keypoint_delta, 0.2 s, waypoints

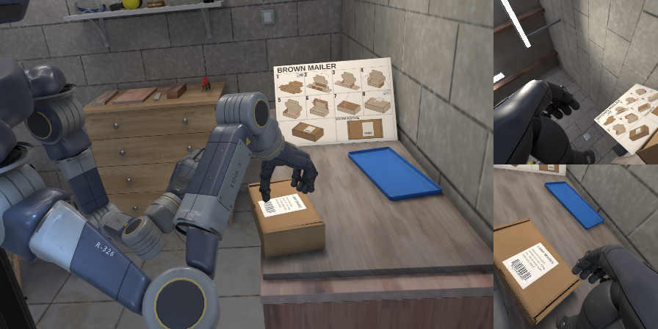R 38 386 725, -12 98 17, 82 0 57, 62, tips 15 8 124, 21 85 126, 4 86 126, -12 86 122, -27 87 110. L -111 402 860, 40 30 86, -32 93 -17, 62, tips 15 -9 124, 21 -85 126, 4 -85 125, -13 -86 122, -28 -88 109. Base. Camera 1390, -4 41 91, 100 9 0

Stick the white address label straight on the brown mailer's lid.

done
